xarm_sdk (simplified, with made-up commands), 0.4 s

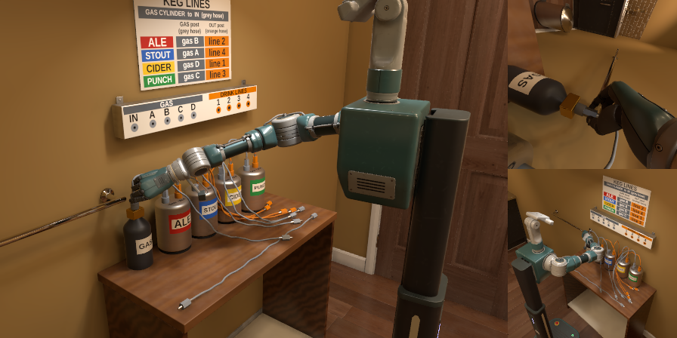R 737 122 236, 87 1 -49, -4 100 -5, 3, tips 11 36 123, 15 62 125, 6 45 62, -10 44 56, -22 42 50. Base. Camera -152 961 727, 46 -83 -32, -87 -49 1
arm.set_servo_cartesian([737.1, 122.4, 235.8, -174.4, 60.4, -172.9])
arm.set_gripper_position(23)
arm.move_thumb(10.9, 35.9, 123.1)
arm.move_index(15.4, 62.2, 124.5)
arm.move_middle(6.2, 44.8, 62.3)
arm.move_ring(-10.3, 43.6, 55.6)
arm.move_little(-22.0, 41.9, 50.3)
base.move(0.0, 0.0, 0.0)

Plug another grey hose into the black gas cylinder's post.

arm.set_servo_cartesian([737.4, 119.3, 223.3, -172.9, 59.2, -182.2])
arm.set_gripper_position(0)
arm.move_thumb(19.9, 72.1, 103.6)
arm.move_index(23.5, 23.8, 103.2)
arm.move_middle(6.2, 44.8, 62.4)
arm.move_ring(-10.5, 43.8, 55.1)
arm.move_little(-22.5, 42.6, 49.6)
